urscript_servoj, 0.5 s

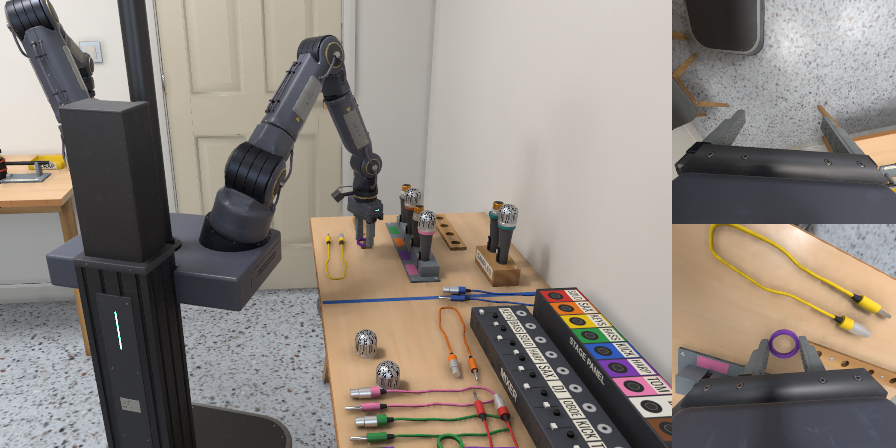R joints 0 45 -40 109 23 25 -5, 389 -384 53, 0 0 -100, 69 72 0, 42. L joints 24 3 -5 105 -19 63 -22, 337 427 287, 0 0 -100, 0 100 0, 110. Torso joints 536. Base. Camera -1109 -692 734, 89 23 -38, 25 -97 0
servoj([0.0080, 0.7875, -0.6938, 1.9005, 0.4014, 0.4327, -0.0871]) # right
rq_move(157) # right
servoj([0.4223, 0.0537, -0.0865, 1.8298, -0.3359, 1.1068, -0.3795]) # left
rq_move(0) # left
set_torso([0.536])
set_base([0.000, 0.000, 0.0000])

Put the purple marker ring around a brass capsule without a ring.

servoj([-0.0644, 0.6230, -0.8865, 1.7236, 0.2787, 0.7801, -0.0800]) # right
rq_move(182) # right
servoj([0.4222, 0.0548, -0.0864, 1.8292, -0.3357, 1.1066, -0.3793]) # left
